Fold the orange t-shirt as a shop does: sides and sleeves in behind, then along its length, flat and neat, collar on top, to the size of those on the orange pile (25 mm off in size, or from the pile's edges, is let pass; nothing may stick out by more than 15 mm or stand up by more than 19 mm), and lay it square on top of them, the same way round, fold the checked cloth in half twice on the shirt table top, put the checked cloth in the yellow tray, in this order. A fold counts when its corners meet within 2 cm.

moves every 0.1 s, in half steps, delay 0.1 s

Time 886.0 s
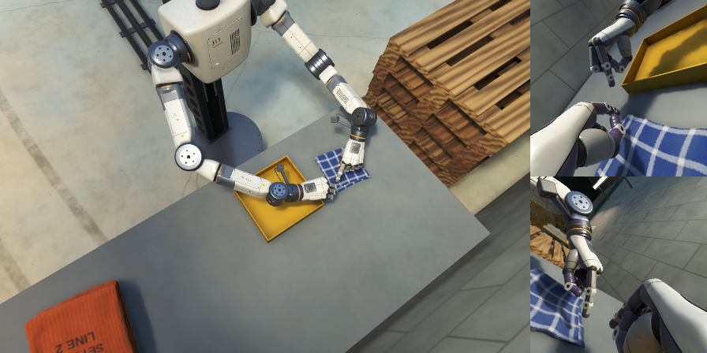C566 R568782360566574512573433513000t521544580i518548625m506544575r490541566l478539560e444748374 L585792386495598481526519594000t532422594i528390622m506459564r490463559l478462554e563760490

L505478509
L504484507
hold
hold
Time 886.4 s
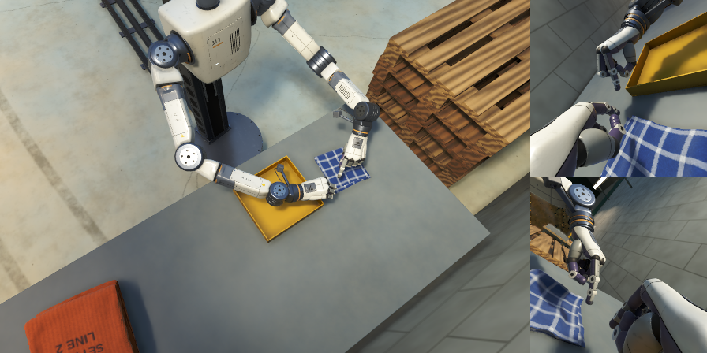C566 R568782360566574512573433513000t521544580i518548625m506544575r490541566l478539560e444748374 L586787388495598481526520594000t532422594i528390622m506459564r490463559l478462554e565759492

hold
Lt500502503m500501501
Lt499516516i498501501m500503512r500502504l500501501
Lt494547531i495503502m499490541r499501528l502505514
Lt488574528i494504502m499459557r497473558l500494540
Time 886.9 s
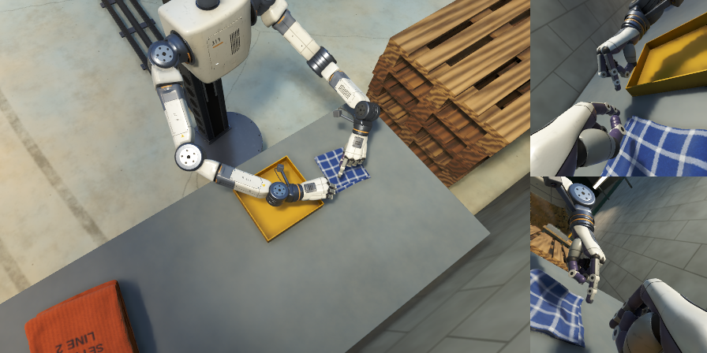C566 R568782360566574512573433513000t521544580i518548625m506544575r490541566l478539560e444748374 L586787388495598481526519594000t532425598i528390622m506461566r490463559l478462555e565759492

Lt486572514i495504501m498435547r497440558l495460552
Lt487550500i497502501m499443523r498429534l493431534
Lt492525496m500468504l496442511
Lm500488499l496467494
